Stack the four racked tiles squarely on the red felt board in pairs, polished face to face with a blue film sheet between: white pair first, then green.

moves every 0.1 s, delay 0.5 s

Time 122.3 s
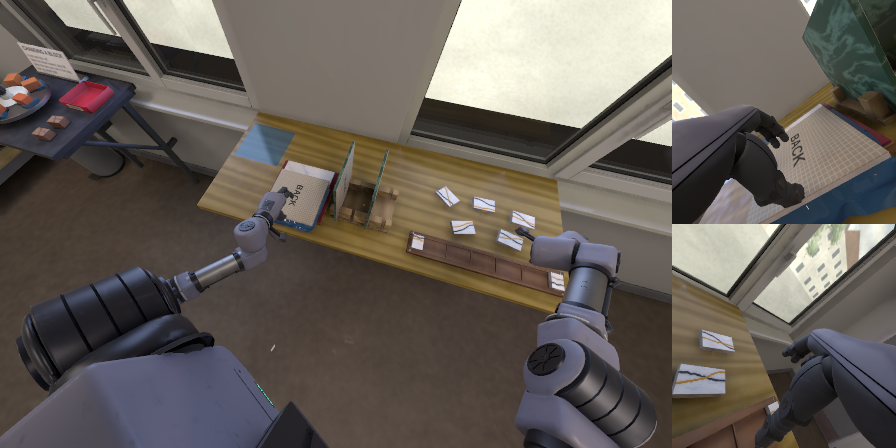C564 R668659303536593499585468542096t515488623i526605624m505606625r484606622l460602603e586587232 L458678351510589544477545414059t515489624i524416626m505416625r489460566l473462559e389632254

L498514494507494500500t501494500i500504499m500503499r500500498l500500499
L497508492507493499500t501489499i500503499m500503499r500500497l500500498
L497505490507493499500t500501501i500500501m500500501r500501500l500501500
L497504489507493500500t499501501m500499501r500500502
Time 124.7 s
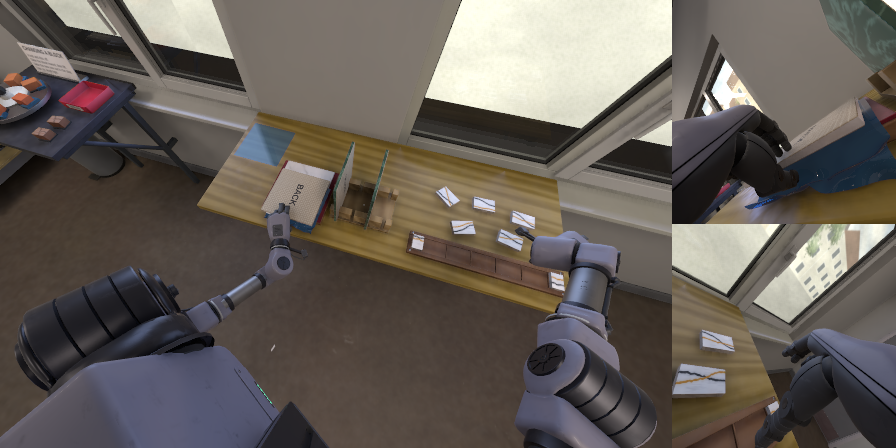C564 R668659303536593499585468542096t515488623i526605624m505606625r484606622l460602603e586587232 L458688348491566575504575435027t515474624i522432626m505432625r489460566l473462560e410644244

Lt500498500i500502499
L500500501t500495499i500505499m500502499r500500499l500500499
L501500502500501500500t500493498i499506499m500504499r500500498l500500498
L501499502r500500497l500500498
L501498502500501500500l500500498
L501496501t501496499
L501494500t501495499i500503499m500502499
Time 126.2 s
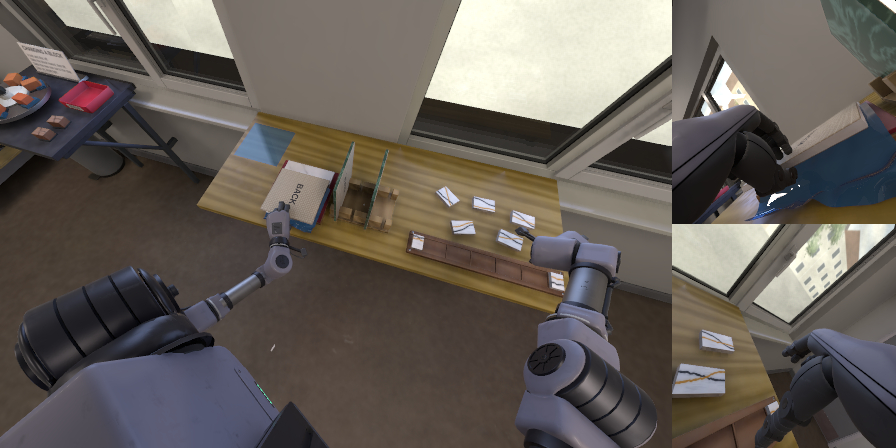C564 R668659303536593499585468542096t515488623i526605624m505606625r484606622l460602603e586587232 L458685349492565575504576435017t515470623i522438624m505437623r489459562l473461556e409643244

Lt501484495
Lt501482494i499507497m500506497r500499499
Lm500507497
Lt502481493i499508497m500508497l500499499
Lt502480493r500500499
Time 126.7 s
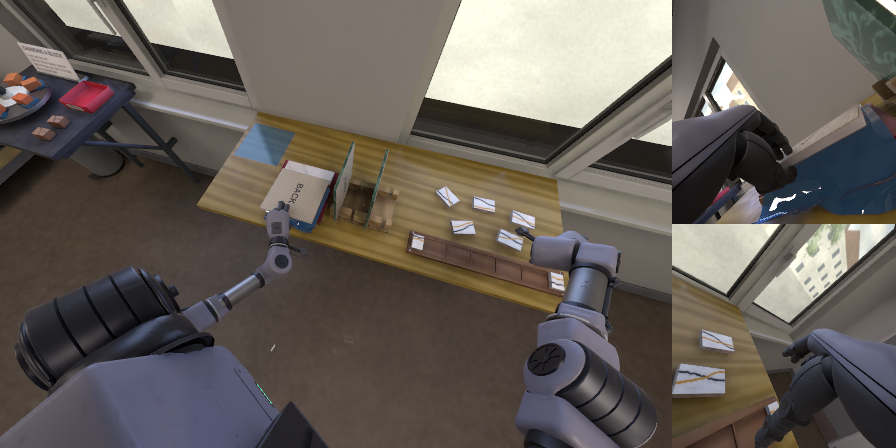C564 R668659303536593499585468542096t515488623i526605624m505606625r484606622l460602603e586587232 L458684349492565576503576435014t515468624i522439625m505438624r489459561l473462555e408643244

Lt502479492m500509496
hold
L500498501498500500500t503477491i499510497m500510496r500500499l500500499
L500494501498500501500
L500489502499501503500t503476490i499511496m500511495
L500481504499501504500
L500475506499501505500t503476490i499512495m500512494r500499499
L502471508499501506500
L503471510500502507500t503475489i499512496m500512495l500500499
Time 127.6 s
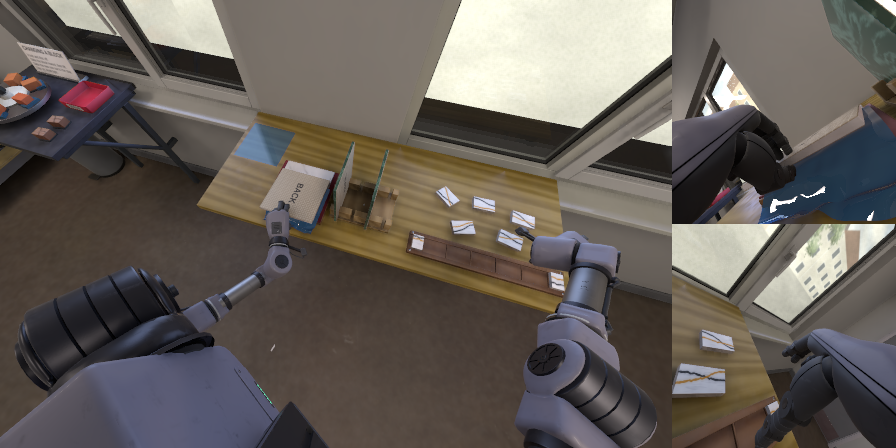C564 R668659303536593499585468542096t515488623i526605624m505606625r484606622l460602603e586587232 L458683349492565576503576435013t515467623i522440624m505437624r488458559l472461553e408643244

L505470512500503507500t503472488i499512496r500500499
L505471514500503507500t504470486i499512496m500510496
L506472515500503506500t504469485i499514495m500511495l500499499
L506472516500503506500t505469485i499516494m500513494
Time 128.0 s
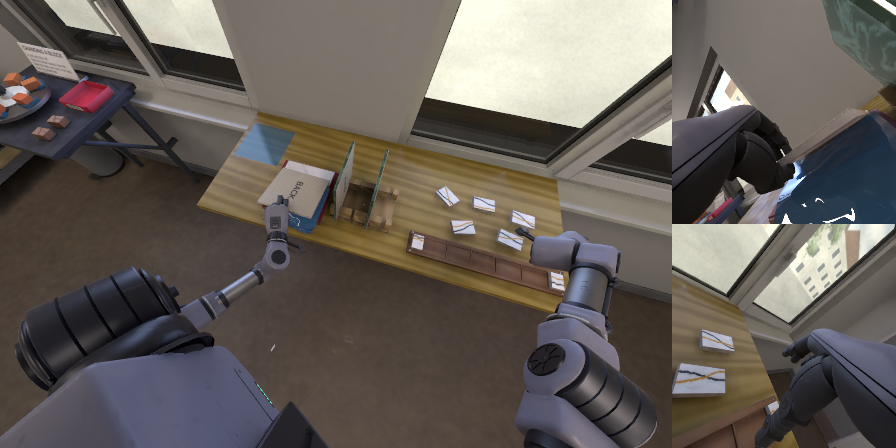C564 R668659303536593499585468542096t515488623i526605624m505606625r484606622l460602603e586587232 L458675351489564576497577436008t515464622i521442623m505441622r488458558l472461553e406642245

L506474518497503506500t505468484i499517493m500514493r500500499
L507474520494502506500
L508475523490501505500
L508476524487501505500
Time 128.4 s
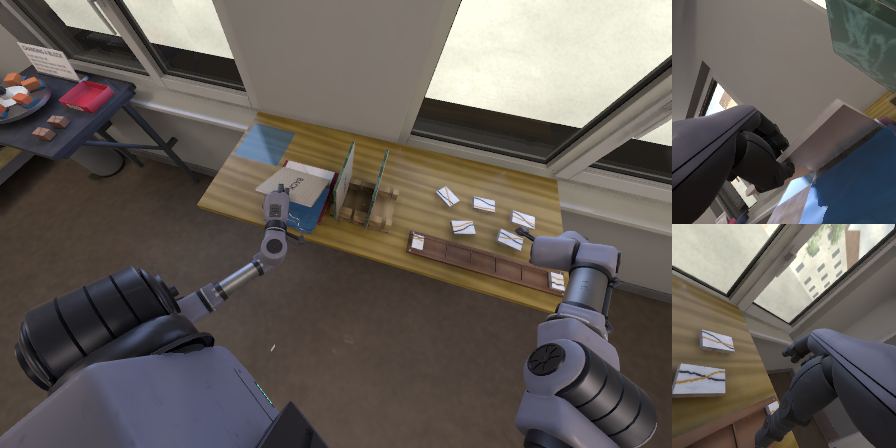C564 R668659303536593499585468542096t515488623i526605624m505606625r484606622l460602603e586587232 L460664355486563577487575436005t515463622i521443624m505443623r488458557l472461552e403641248

L509478525485501506500
L509479526484500507500
L510481528484500506500
L511483529484500506500
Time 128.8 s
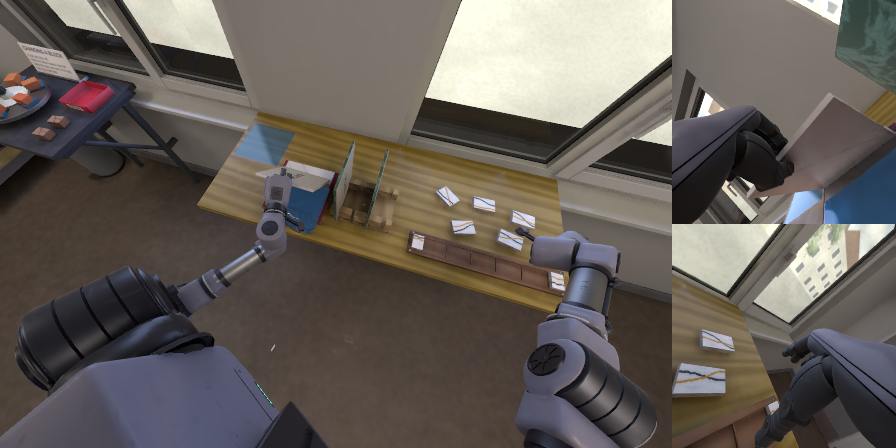C564 R668659303536593499585468542096t515488623i526605624m505606625r484606622l460602603e586587232 L462654363483566573479570432004t515462622i521443625m505442623r488458556l472460551e403641256

L510486530483500506500
L511487529483500506500
L511489531483500506500t505470485i499518492m500516491r500499500
L511491531484500506500
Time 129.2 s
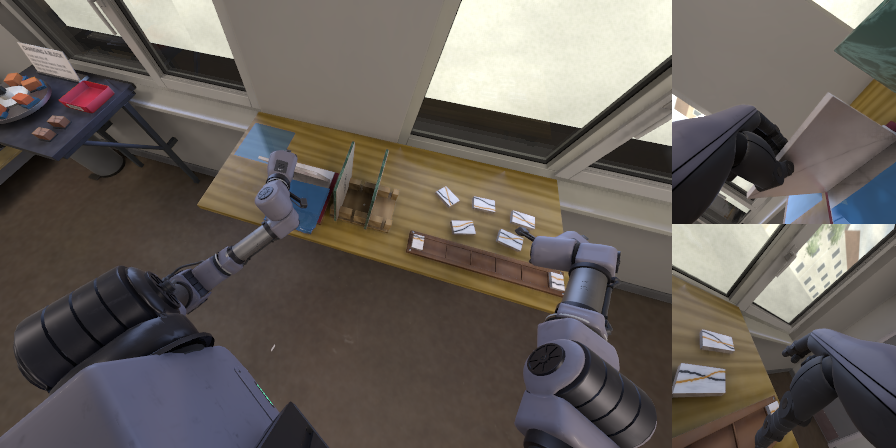C564 R668659303536593499585468542096t515488623i526605624m505606625r484606622l460602603e586587232 L465646373478579557473551418004t514461622i521443625m505442624r488458556l472460551e411642270

L510492529485500506500
L509491525487500505500
L507488519492500503500
L504484512496500502500
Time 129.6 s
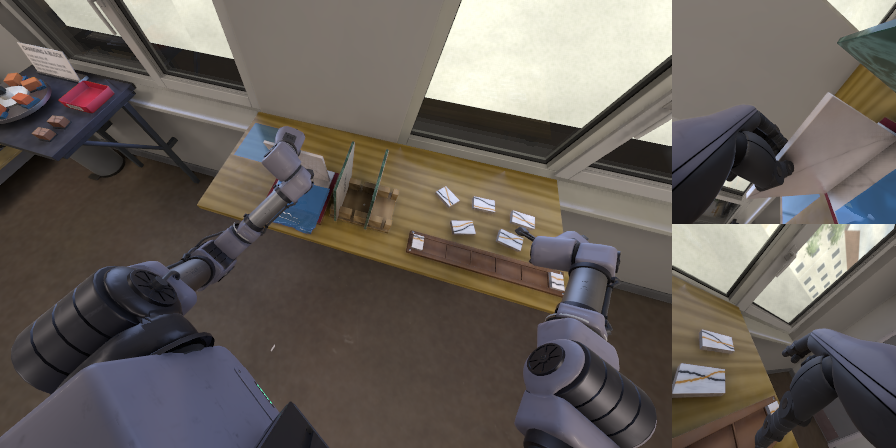C564 R668659303536593499585468542096t515488623i526605624m505606625r484606622l460602603e586587232 L469641385471589535470527408004t514461622i521442625m505442624r488458556l472460551e425640288

L501485506
L501488502500500500500
L501491500
hold
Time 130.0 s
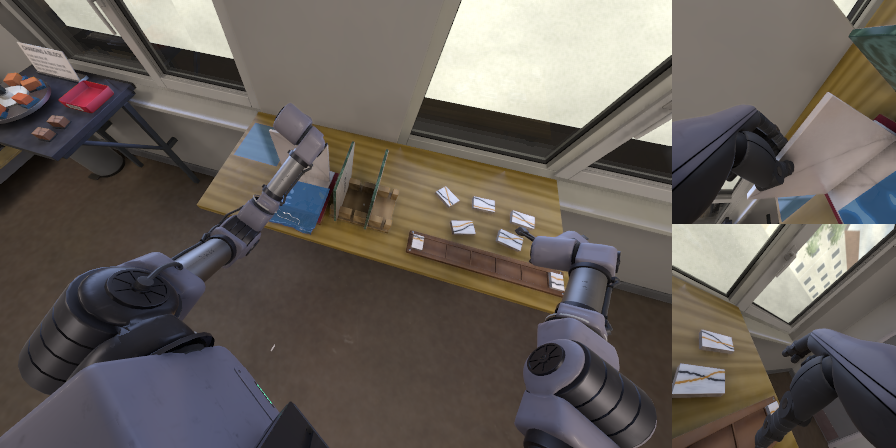C564 R668659303536593499585468542096t515488623i526605624m505606625r484606622l460602603e586587232 L473639395464592516469504405004t515461623i521442625m505442624r488457556l472460551e441633303

hold
L500496502
L500496501
L499496497
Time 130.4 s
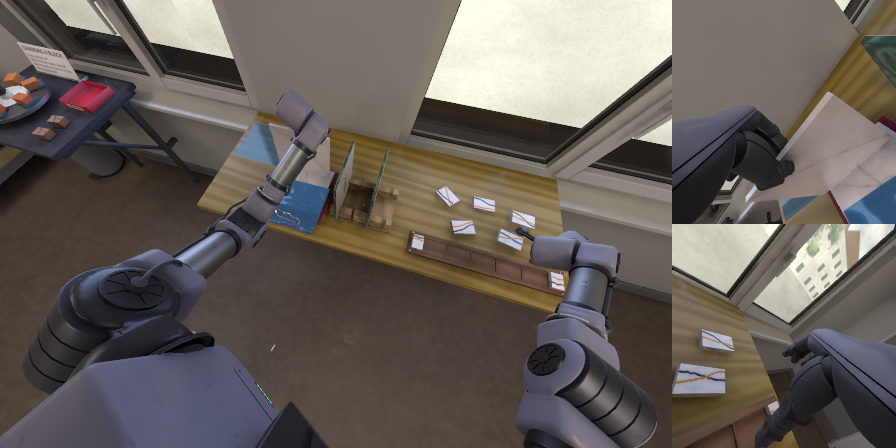C564 R668659303536593499585468542096t515488623i526605624m505606625r484606622l460602603e586587232 L473636396463592513469501405004t515461623i521442625m505442624r488457556l472460551e445629307

L499496491
L497497483500501499500
L496497478
L495497475500501499500
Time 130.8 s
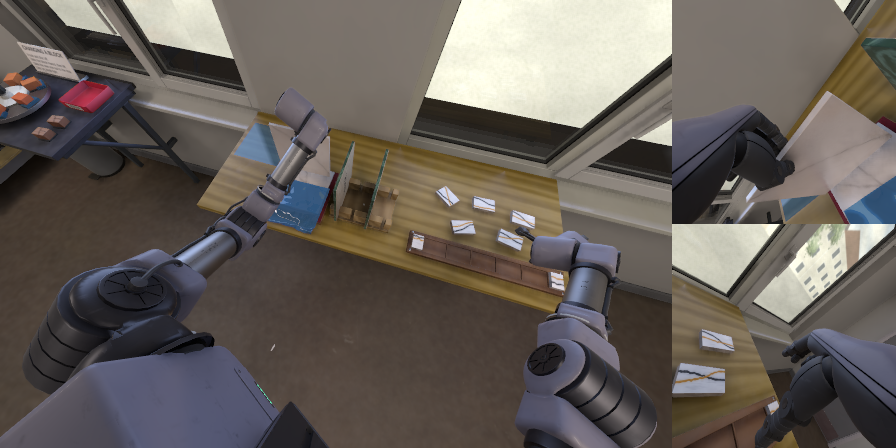C564 R668659303536593499585468542096t515488623i526605624m505606625r484606622l460602603e586587232 L473635397464592514469502405004t515461623i521442625m505442624r488457556l472460551e446629308

L495496473500501498500
L495497474499502498500
L496497478t503471485
L498498485
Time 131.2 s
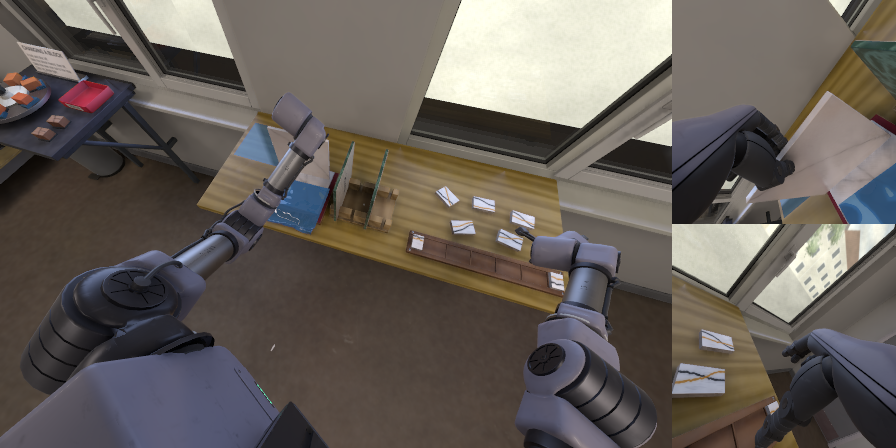C564 R668659303536593499585468542096t515488623i526605624m505606625r484606622l460602603e586587232 L472635391464592514468502405004t515461623i521442625m505442624r488457556l472460551e443631306

L499498491
L499500496
L500501500
L500503501
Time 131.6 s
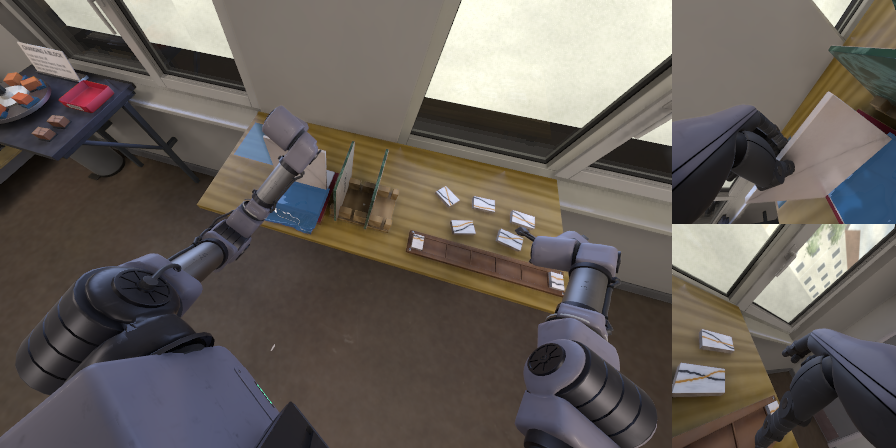C564 R668659303536593499585468542096t515488623i526605624m505606625r484606622l460602603e586587232 L470635380467593515466503406004t515461623i521442625m505442624r488457556l472460551e435634301

L500504499501500499500
L498503495504500499500
L496502489507500498500
L494502481511500496500
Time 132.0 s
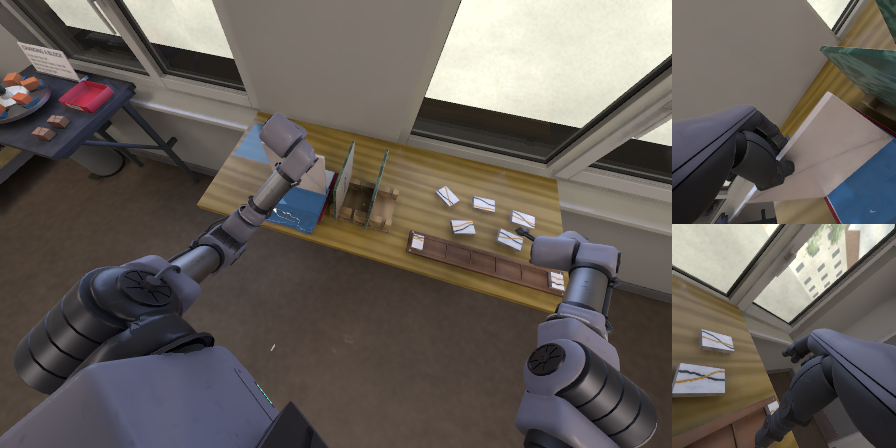C564 R668659303536593499585468542096t515488623i526605624m505606625r484606622l460602603e586587232 L470636377467593514466502406004t515461623i521442625m505442624r488457556l472460551e432636298

L492502474514500495500
L490503470516500495500
L490505470516500494500
L490507472516500494500
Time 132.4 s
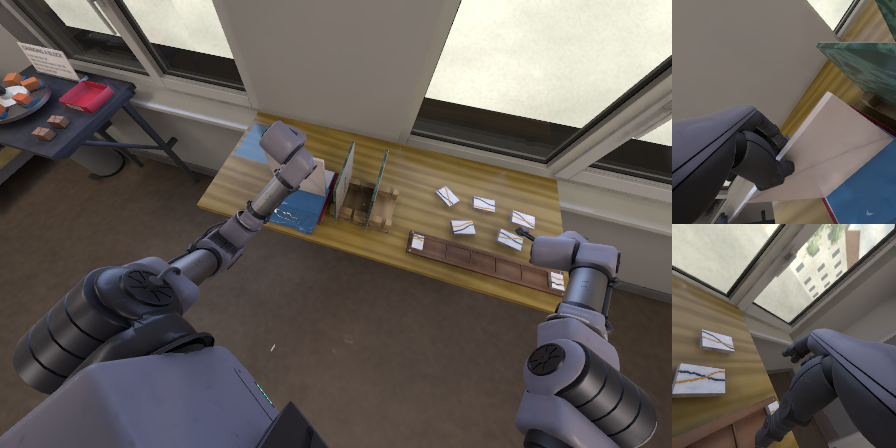C564 R668659303536593499585468542096t515488623i526605624m505606625r484606622l460602603e586587232 L469639375468593517466506406004t515461623i521442625m505442624r488457556l472460551e430637295

L491510475516500495500
L492513479516500495500
L493515485516500495500
L493518490516500494500
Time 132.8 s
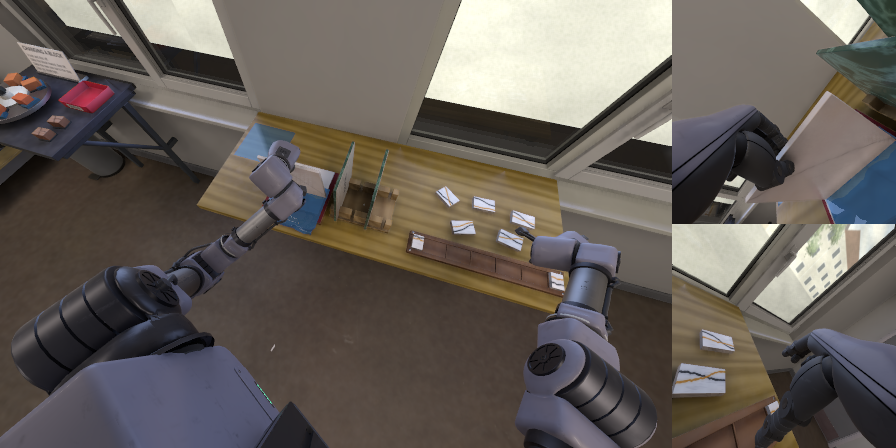C564 R668659303536593499585468542096t515488623i526605624m505606625r484606622l460602603e586587232 L466641365474589536467527410004t515461623i521442625m505442624r488457556l472460551e417641281

L494520493517500494500
L496522495516500494500
L497523497514499495500
L497522499510499495500
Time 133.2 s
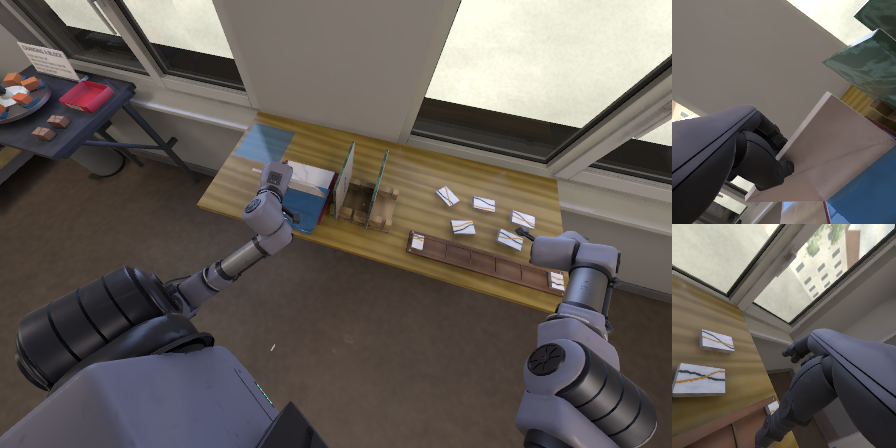C564 R668659303536593499585468542096t515488623i526605624m505606625r484606622l460602603e586587232 L463645356480580556470550419004t515461623i521442625m505442624r488457556l472460551e406642261

L497521500507498495500
L497520501503498495500
L498517501501497496500
L499512500500498497500
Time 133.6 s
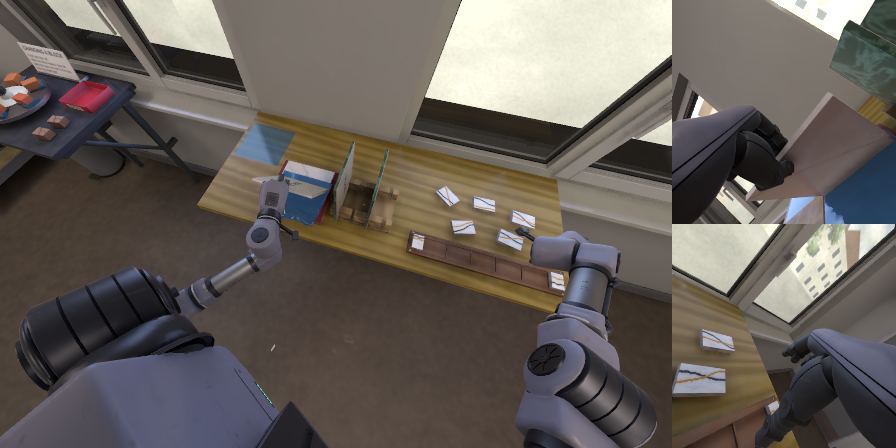C564 R668659303536593499585468542096t515488623i526605624m505606625r484606622l460602603e586587232 L461652353486567573475569432004t515461623i521443625m505443624r488457556l472460551e399638250

L499507499499499498500
Lt505467483i499515493
hold
L500499501
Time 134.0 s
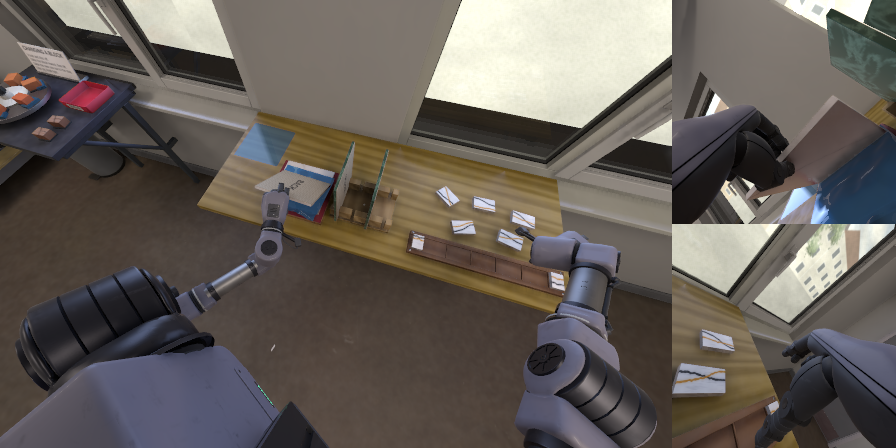C564 R668659303536593499585468542096t515488623i526605624m505606625r484606622l460602603e586587232 L460661353489561578481576438004t514463623i521444624m505444623r488457556l472460551e399639248

hold
hold
hold
hold
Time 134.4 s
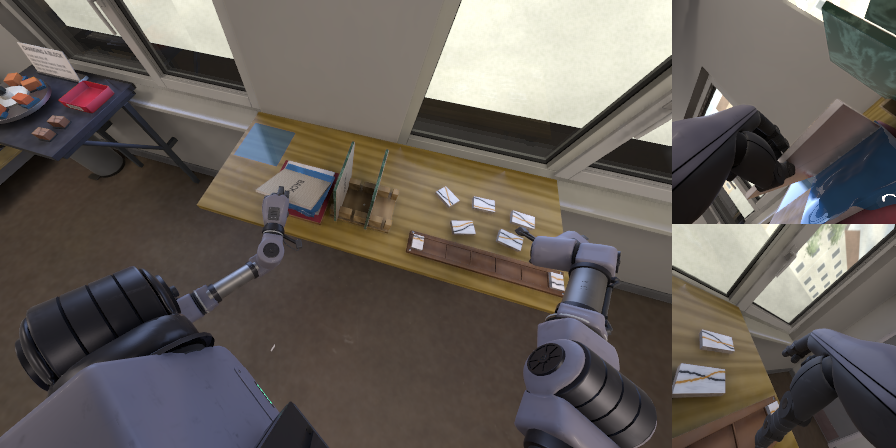C564 R668659303536593499585468542096t515488623i526605624m505606625r484606622l460602603e586587232 L460664352489562578484576438004t515464624i521445624m505445622r488457556l472460551e400639247

L500498501
hold
hold
L500499501
Lm500512493
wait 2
L500501499500499500500
L500504498500498499500
L500509496499497498500
L500513494499496497500
L499517492499496496500
L498520491499496495500i499513494
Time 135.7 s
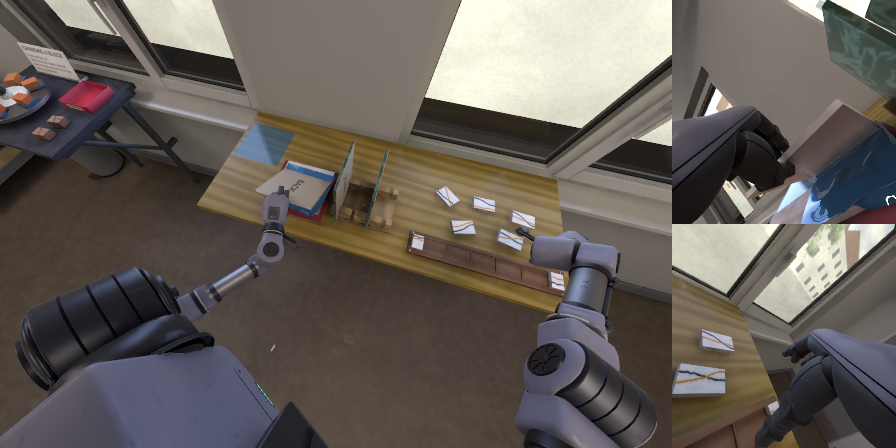C564 R668659303536593499585468542096t515488623i526605624m505606625r484606622l460602603e586587232 L460664352489562578484576437004t515464623i521445624m505445622r488457556l472460551e400639248

L497522492498497495500
L498523493498498495500
L498523494497499495500m500512495
L498522495497499496500t505467484i499511495m500511496
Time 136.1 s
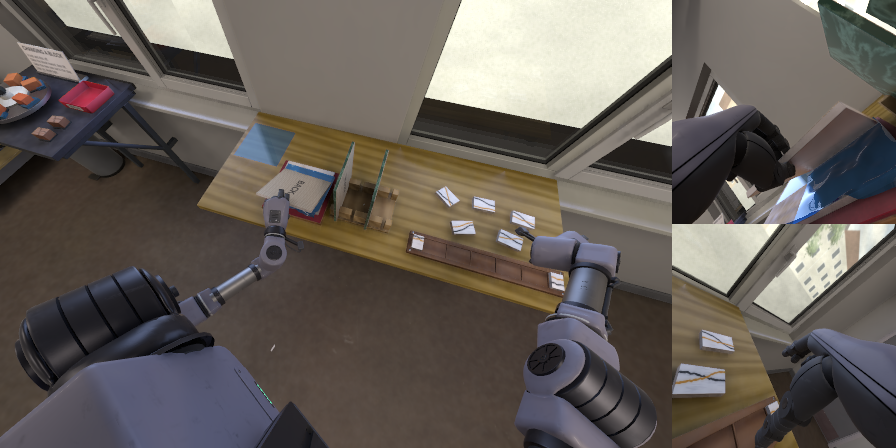C564 R668659303536593499585468542096t515488623i526605624m505606625r484606622l460602603e586587232 L460668351488562578488577437005t514465624i521445624m505445622r488457556l472460551e403641245

L498519497496499497500t504471488i499509497m500508498
L499516499496499497500t503478493i500506498m500506499
L499512501t501491498i500503499m500502499
L499509503t500498500i500501500m500500499
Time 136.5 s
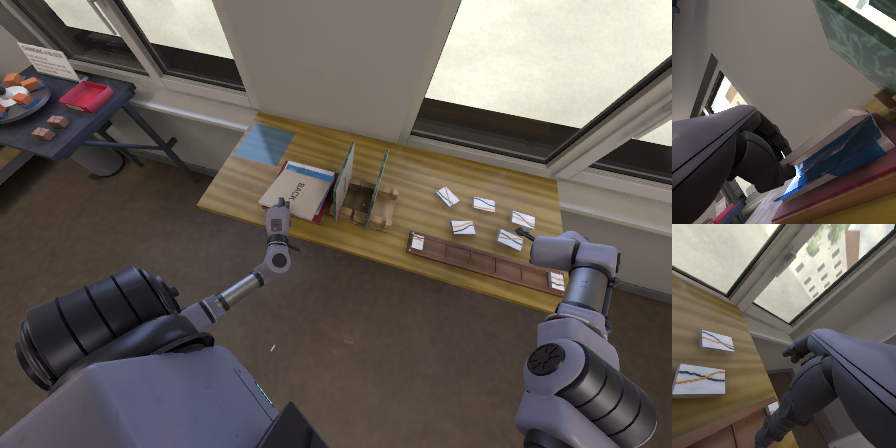C564 R668659303536593499585468542096t515488623i526605624m505606625r484606622l460602603e586587232 L459676348489562578496578438007t514467624i521445623m505444621r488457556l472460551e406642242

L500505503t500497499i500500499
L499504502
L499504499t501497499i500501500
L498503498497500500500t501499499i500499500m500498501
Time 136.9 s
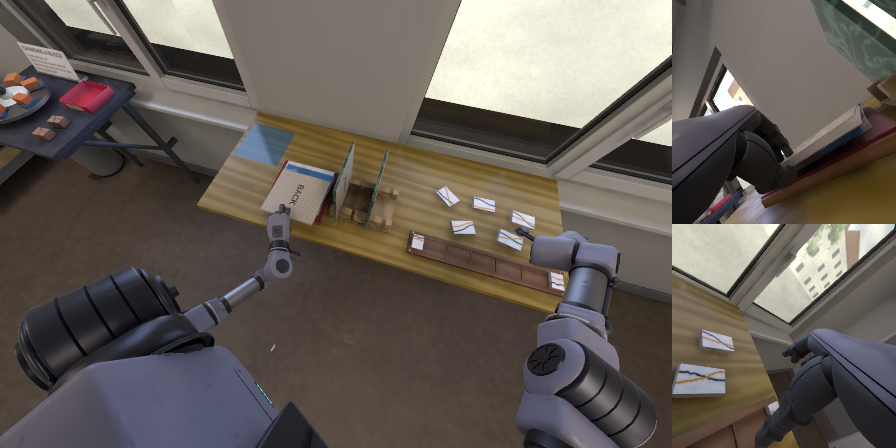C564 R668659303536593499585468542096t515488623i526605624m505606625r484606622l460602603e586587232 L459684346491562578500578438013t514470625i521443624m505442622r488457556l472460551e408643242

L498503496496500500500t501504499i500495501m500493502r500501501l500501501
L497502495496500501500i501492501m500489503r500501505l500501504
L497502494497500500500i501492501m500488503r500501505l501502505
L497501494497500500500t500501500i501494500m500495502r500501505l500502505
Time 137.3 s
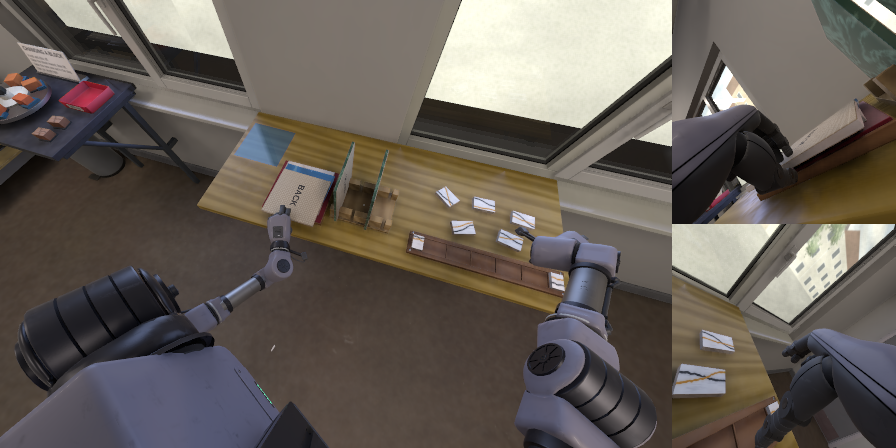C564 R668659303536593499585468542096t515488623i526605624m505606625r484606622l460602603e586587232 L458687347492564577501577436016t514472625i521442624m505442621r488457556l472460551e409643243

L498500495t500499501i500498500m500500501r500501505l500501504
L499500496t500499500i500501500m500503500r500501504l500500503
L500500498499500500500t500499500i500502500m500503500r500501503l500500502
hold
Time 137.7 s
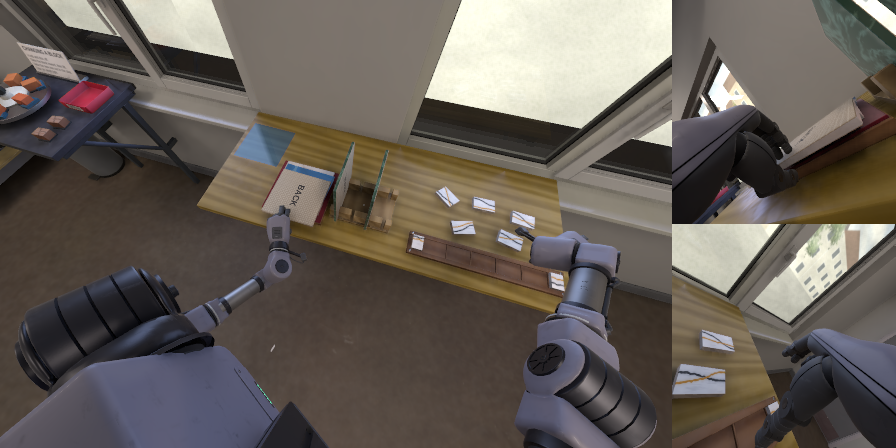C564 R668659303536593499585468542096t515488623i526605624m505606625r484606622l460602603e586588232 L458688345492566574501575433025t515474624i522435625m505434623r488458558l472461553e408643241

hold
hold
hold
hold
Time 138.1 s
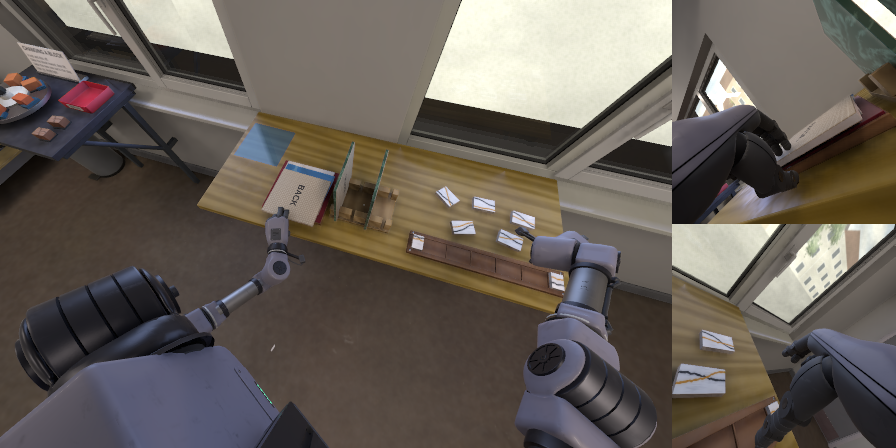C564 R668659303536593499585468542096t515488623i526605624m505606625r484606622l460602603e586587232 L457688343492568573501573431030t515475624i522430625m505430625r489459564l473462558e407642240

L499500499
Lm500501500
L500501499
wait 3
L501498500i500501500
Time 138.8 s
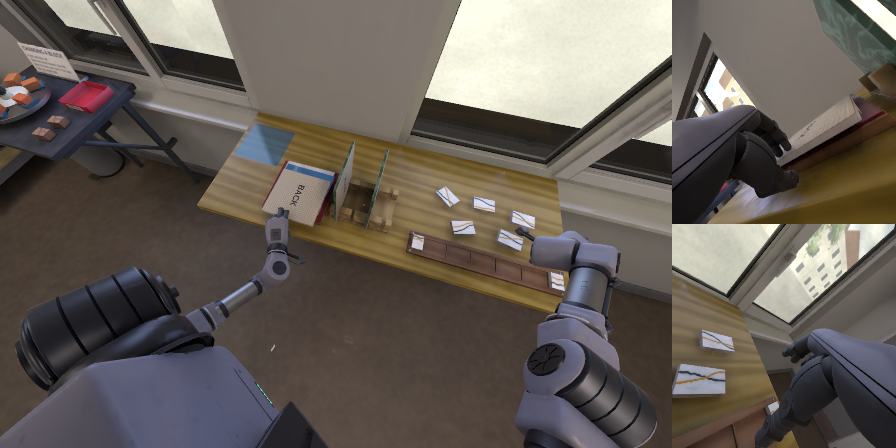C564 R668659303536593499585468542096t515488623i526605624m505606625r484606622l460602603e586587232 L457688343492569572501572431028t515474624i522431625m505432625r489460566l473462559e407642239

L502495499500501500500
L502491499500502500500
L503488500
L504490504500501500500
L505494508
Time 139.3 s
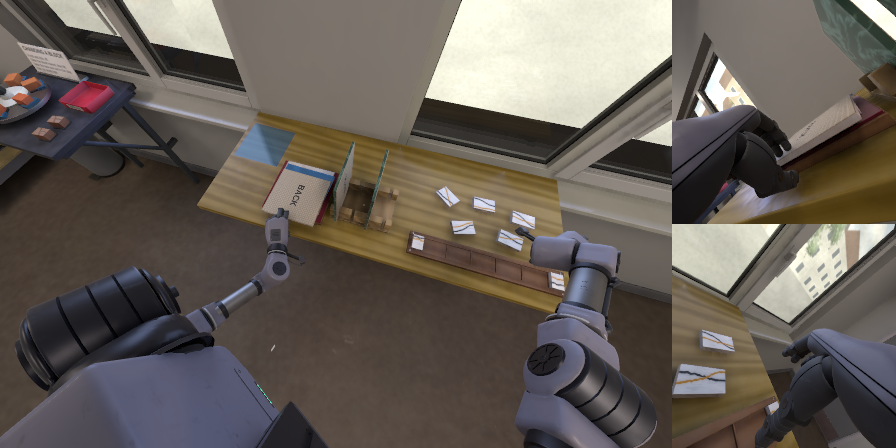C564 R668659303536593499585468542096t515488623i526605624m505606625r484606622l460602603e586587232 L457688343492569572501572431028t515474624i522431625m505431626r489460566l473462559e407642239

L505497512
L505499516
L506500519
L506500520t501498500
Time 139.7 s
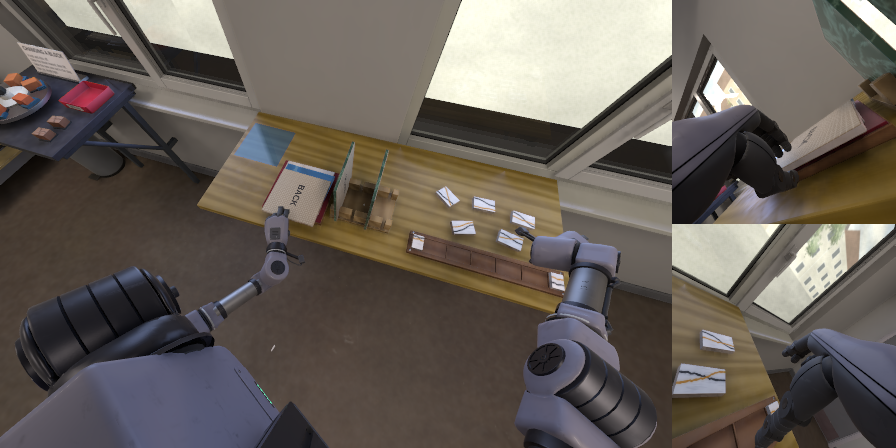C564 R668659303536593499585468542096t515488623i526605624m505606625r484606622l460602603e586587232 L458684343493569572500572431027t515474624i522432625m505432626r489460566l473462559e406642239

L505500518
L505500515t502498500
L504500512t502498500
L503500509
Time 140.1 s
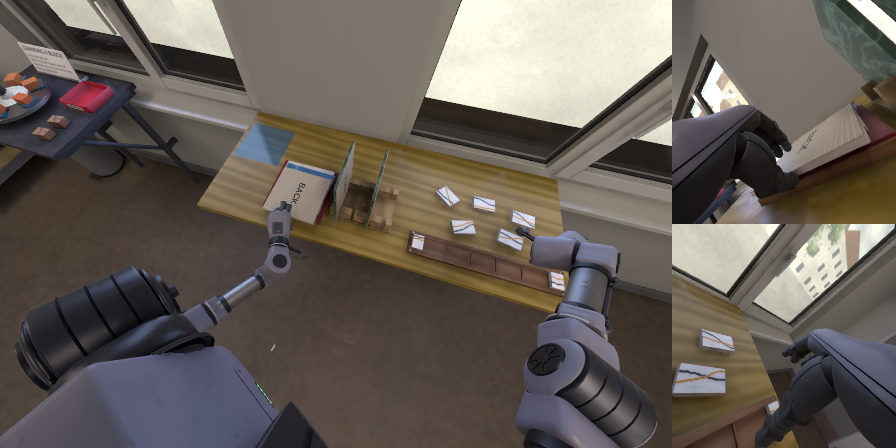C564 R668659303536593499585468542096t515488623i526605624m505606625r484606622l460602603e586587232 L460683348493569572500572431028t514476624i522432625m505432626r489460566l473462559e407643242

L502499506t501498500
L500498502t501497500
L499495496
L497491491
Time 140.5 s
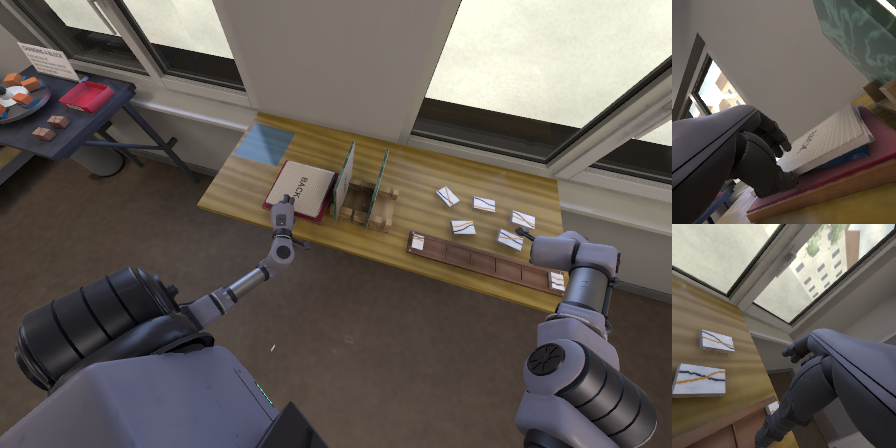C564 R668659303536593499585468542096t515488623i526605624m505606625r484606622l460602603e586587232 L462683354493569572500572431028t515475624i522432625m505432626r489460566l473462559e410644247

L496483487t500499500
L495475486t500501500
L496474489t499502500
L497478493
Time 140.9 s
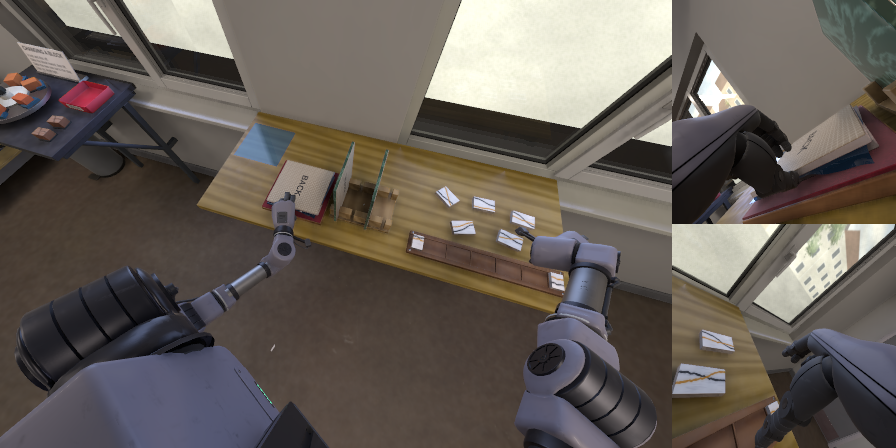C564 R668659303536593499585468542096t515488623i526605624m505606625r484606622l460602603e586587232 L463683356493569572500572431027t515475625i522432625m505432626r489460566l473462559e411645249

L499488496
hold
hold
hold
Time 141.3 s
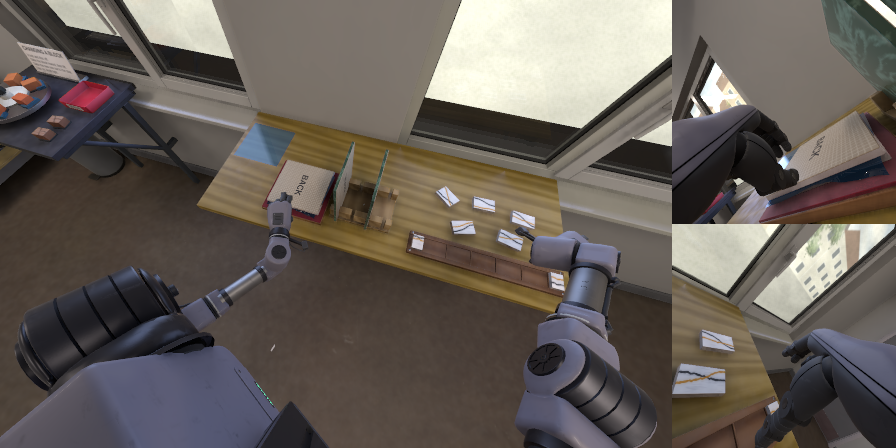C564 R668659303536593499585468542096t515488623i526605624m505606625r484606622l460602603e586587232 L461675351494569572500572431026t516473625i522432625m505432626r489460566l473462559e407643245

L502494502500499499500i500499500m500499500
L505486504498498497500
L511476508496496495500
L516469512495493493500
L522464516495491491500
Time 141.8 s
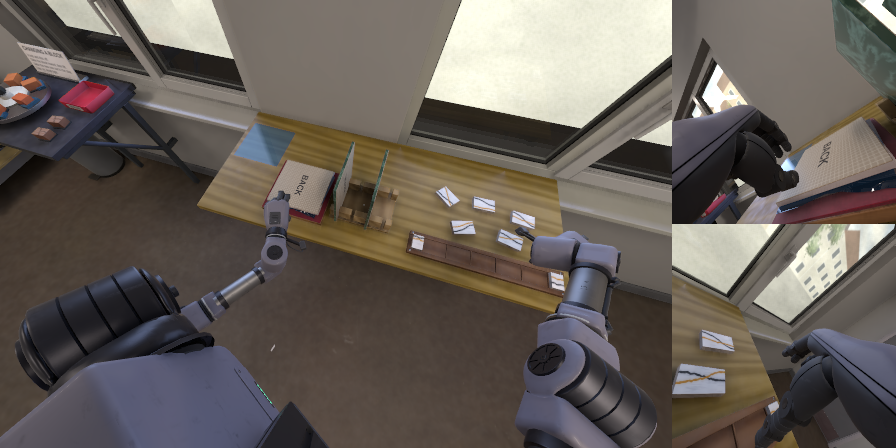C564 R668659303536593499585468542096t515488623i526605624m505606625r484606622l460602603e586587232 L461671349493569572500572431027t515475625i522432625m505432626r489460566l473462559e405642243

L527462520494490490500
L531463523493490489500
L533465524493490489500
L534467525493490490500
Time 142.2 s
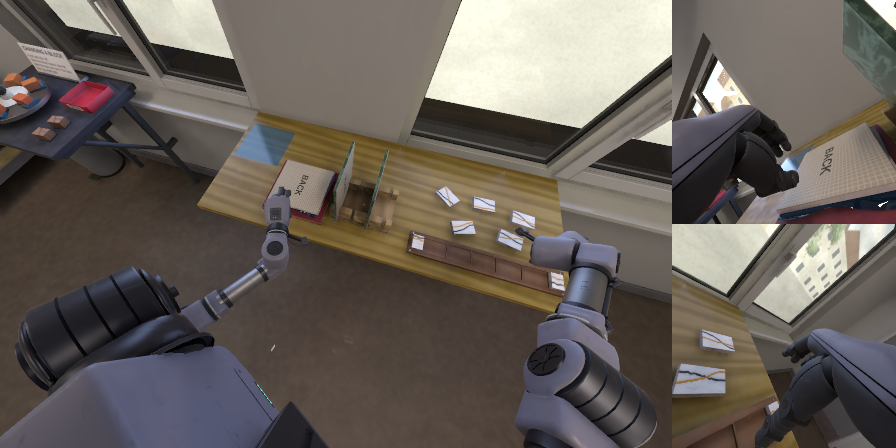C564 R668659303536593499585468542096t515488623i526605624m505606625r484606622l460602603e586587232 L463665351494571570505570429028t515475625i522431625m505432626r489460566l473462559e408643244

L534470525493490490500
L535470527493490490500
L536472527493490490500
L537474528493490490500
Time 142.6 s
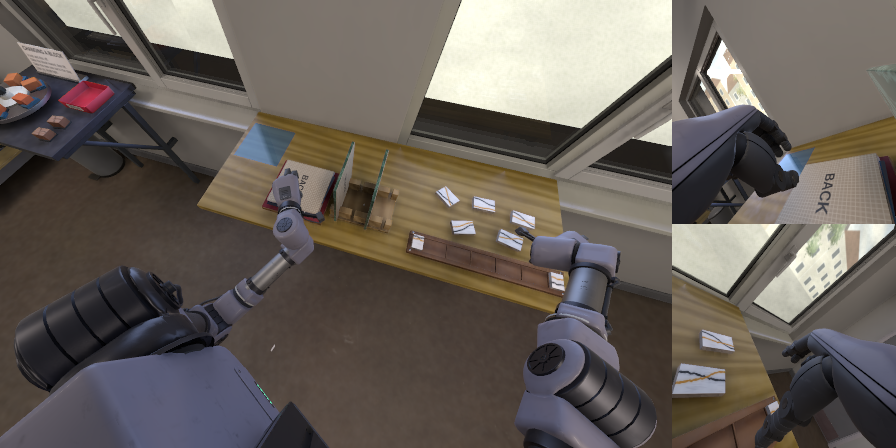C564 R668659303536593499585468542096t515488623i526605624m505606625r484606622l460602603e586587232 L473651359496578563524562425028t515475625i522431625m505431626r489460566l473462559e429650251

L537475528493490489500
L537476528493490489500
L538479528493490490500
L539483529494490490500
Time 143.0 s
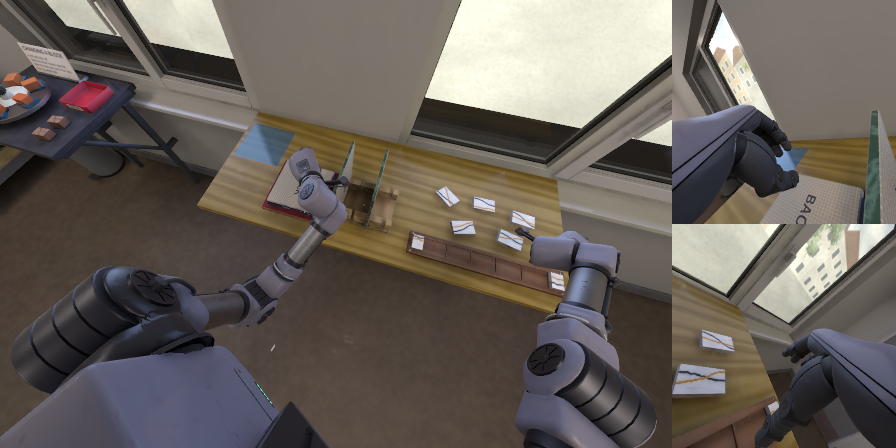C564 R668659303536593499585468542096t515488623i526605624m505606625r484606622l460602603e586587232 L487638369500584554543549424028t515475625i522431625m505431626r489460566l473462559e456649267

L540485530494490489500
L539492530493491489500
L537500528493491490500
L532510524494491491500
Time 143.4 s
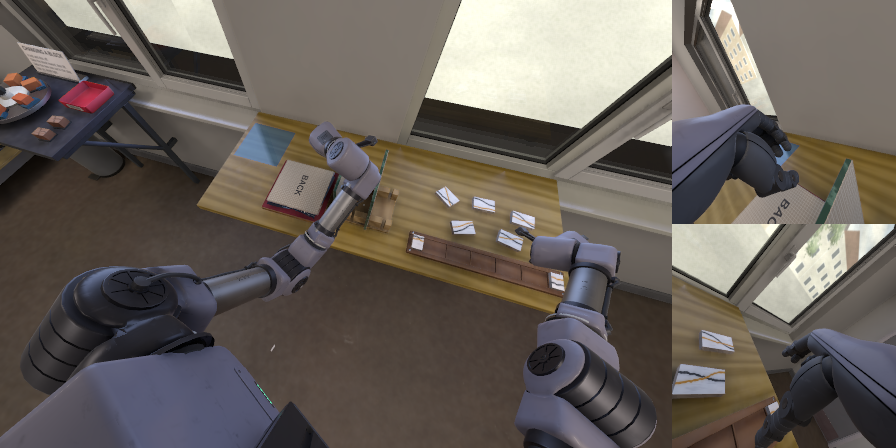C564 R668659303536593499585468542096t515488623i526605624m505606625r484606622l460602603e586587232 L503628380506589545561533428028t515475625i522431625m505431626r489460566l473462559e476637284

L525516519495493491500
L516518512496495493500
L508516507497496495500
L503510503
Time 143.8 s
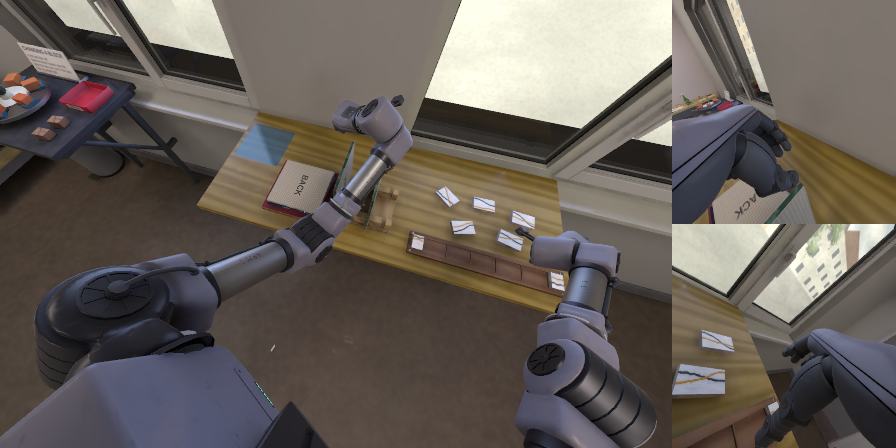C564 R668659303536593499585468542096t515488623i526605624m505606625r484606622l460602603e586587232 L520622393514591538574516435028t515475625i522431625m505431626r489460566l473462559e491619298

L501504501
hold
hold
B499497502
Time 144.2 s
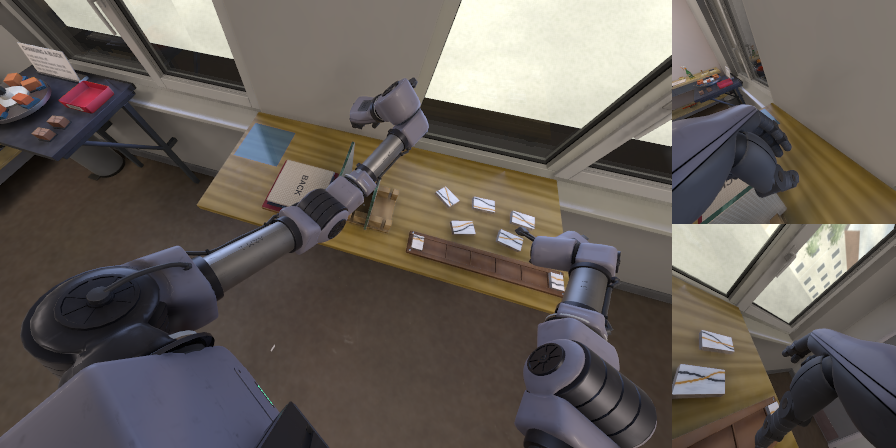C564 R668659303536593499585468542096t515488623i526605624m505606625r484606622l460602603e586587232 L531627401521592533582502443028t515475625i522431625m505431626r489460566l473462559e497605305

B498488509
B496474519
B493460530
B492449537
B491442543
